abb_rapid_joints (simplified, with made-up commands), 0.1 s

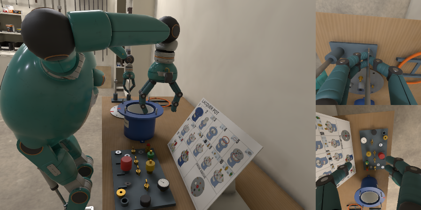R joints 88 113 -56 118 -68 93 32, 364 -410 319, 1 -1 -100, -100 0 -1, 79, tips 0 -48 146, 12 48 147, -12 47 147. L joints 76 106 -90 105 -72 52 9, 366 490 82, 0 -13 -99, 100 3 0, 0, tips 0 7 144, 12 -7 146, -12 -7 146. Torso joints 435. Base. Camera 198 -978 561, 25 90 -37, 97 -23 9
T_ROB_R: MoveAbsJ [88.0,112.7,-55.6,118.3,-67.9,92.9,31.6], v10, fine, tool0;
T_ROB_R: g_MoveTo 78.5;
T_ROB_R: Set_thumb [0.0,-48.1,145.9];
T_ROB_R: Set_index [11.5,47.7,146.6];
T_ROB_R: Set_middle [-11.5,47.3,146.7];
T_ROB_L: MoveAbsJ [76.1,106.5,-90.2,104.7,-71.6,52.0,9.4], v10, fine, tool0;
T_ROB_L: g_MoveTo 0.0;
T_ROB_L: Set_thumb [0.0,7.4,144.5];
T_ROB_L: Set_index [11.5,-6.6,146.4];
T_ROB_L: Set_middle [-11.5,-6.9,146.2];
Set_torso [435.2];
Set_base [0.0,0.0,0.0];

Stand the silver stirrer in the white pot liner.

T_ROB_R: g_MoveTo 79.5;
T_ROB_R: Set_thumb [0.0,-48.4,145.9];
T_ROB_R: Set_index [11.5,48.3,146.5];
T_ROB_R: Set_middle [-11.5,47.7,146.7];
T_ROB_L: MoveAbsJ [76.3,106.7,-90.0,104.8,-71.4,52.3,9.4], v10, fine, tool0;
T_ROB_L: Set_thumb [0.0,-15.1,130.5];
T_ROB_L: Set_index [11.5,12.9,135.8];
T_ROB_L: Set_middle [-11.5,13.0,136.1];
